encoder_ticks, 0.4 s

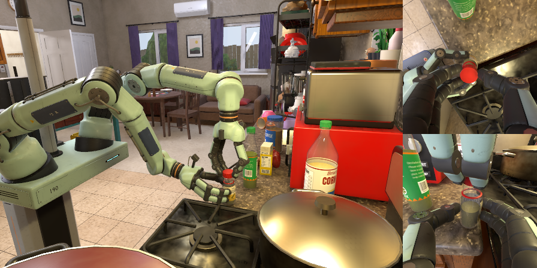R joints -19 70 7 104 54 -88 86, 754 39 45, 97 0 -26, 0 -100 0, 38, tips 0 -30 176, 15 30 178, -15 31 177. L joints -31 74 -47 39 -4 97 136, 763 36 123, 0 0 -100, 94 -35 0, 29, tips 0 27 177, 15 -25 178, -15 -25 178. Torso joints 583. Camera 985 -756 497, -36 89 -28, 93 36 -3
1836,2844,2124,3234,2658,1052,3029,38,0,-30,176,15,30,178,-15,31,177,1700,2884,1509,2490,2003,3152,3598,29,0,27,177,15,-25,178,-15,-25,178,583

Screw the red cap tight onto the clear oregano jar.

1836,2844,2124,3234,2658,1052,3029,23,0,-6,167,15,11,172,-15,13,172,1701,2884,1510,2492,2004,3149,3598,14,0,25,176,15,-23,177,-15,-23,177,583
